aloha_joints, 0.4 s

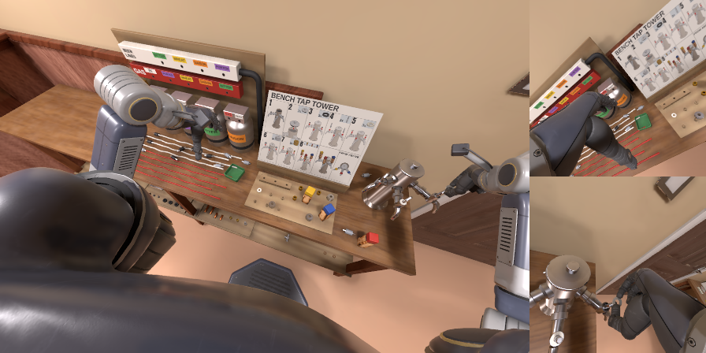R joints 66 52 -58 96 28 -88 34, 520 -416 1037, 0 0 -100, 86 -51 0, 5, tips 18 32 107, 18 59 108, 6 44 64, -10 42 58, -22 41 52. L joints 74 58 -50 130 60 -108 27, 382 295 1131, 0 0 -100, -100 0 0, 96, tips 15 12 123, 21 -106 124, 4 -106 125, -13 -107 122, -28 -104 102. Torso joints 660. Base. Camera 98 23 1507, 50 18 -85, 33 -94 0
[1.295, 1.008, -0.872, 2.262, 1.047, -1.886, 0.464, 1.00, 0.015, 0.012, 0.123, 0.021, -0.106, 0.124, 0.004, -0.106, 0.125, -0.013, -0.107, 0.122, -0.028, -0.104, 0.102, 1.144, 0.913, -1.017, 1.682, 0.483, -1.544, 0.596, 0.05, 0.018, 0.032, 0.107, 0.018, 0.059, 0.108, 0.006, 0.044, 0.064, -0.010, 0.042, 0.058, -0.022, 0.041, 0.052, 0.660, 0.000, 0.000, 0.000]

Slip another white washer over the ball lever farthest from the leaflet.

[1.295, 1.008, -0.872, 2.262, 1.047, -1.886, 0.464, 1.00, 0.015, 0.012, 0.123, 0.021, -0.106, 0.124, 0.004, -0.106, 0.125, -0.013, -0.107, 0.122, -0.028, -0.104, 0.102, 1.156, 0.868, -1.041, 1.671, 0.448, -1.500, 0.587, 0.00, 0.018, 0.034, 0.104, 0.019, 0.055, 0.106, 0.006, 0.044, 0.064, -0.010, 0.041, 0.058, -0.021, 0.040, 0.053, 0.660, 0.000, 0.000, 0.000]
